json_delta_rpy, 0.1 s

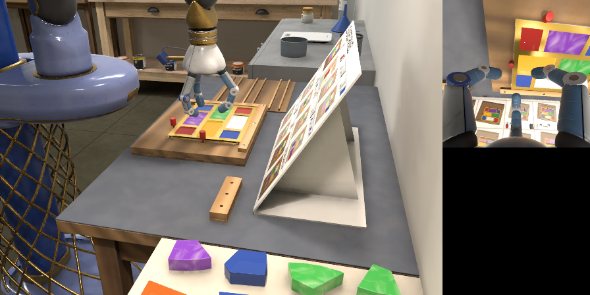R 471 -92 93, 0 1 -100, 42 91 0, 55, tips 0 -35 137, 31 18 138, -31 18 138. Base. Camera 739 -929 435, -24 86 -45, 97 26 -2

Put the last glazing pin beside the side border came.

{"arm": {"position": {"x": 4.3, "y": 9.2, "z": 23.6}, "grip": 0.41}}
